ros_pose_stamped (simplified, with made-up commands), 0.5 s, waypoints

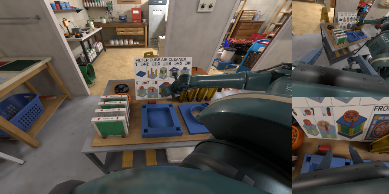R 438 -464 115, 57 -15 -81, -25 -97 0, 52. L 298 340 464, 33 -79 -52, -92 -40 1, 110. Base. Head -36 41. Camera 97 -49 548, 61 -44 -66, -59 -81 0
right_pose: {position: {x: 0.4385, y: -0.4637, z: 0.1149}, orientation: {x: 0.944, y: -0.123, z: 0.305, w: 0.037}}
right_gripper: {position: 0.0521}
left_pose: {position: {x: 0.2976, y: 0.3396, z: 0.4644}, orientation: {x: 0.731, y: -0.476, z: 0.406, w: 0.274}}
left_gripper: {position: 0.1100}
base: {forward: 0.0000, left: 0.0000, turn_left: 0.000}
head: {pan: -0.625, tilt: 0.720}

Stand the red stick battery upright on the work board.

right_pose: {position: {x: 0.4651, y: -0.4277, z: 0.1221}, orientation: {x: 0.990, y: 0.071, z: 0.119, w: -0.021}}
right_gripper: {position: 0.0441}
left_pose: {position: {x: 0.2977, y: 0.3396, z: 0.4644}, orientation: {x: 0.731, y: -0.476, z: 0.406, w: 0.274}}
base: {forward: 0.0000, left: 0.0001, turn_left: 0.000}
head: {pan: -0.624, tilt: 0.720}
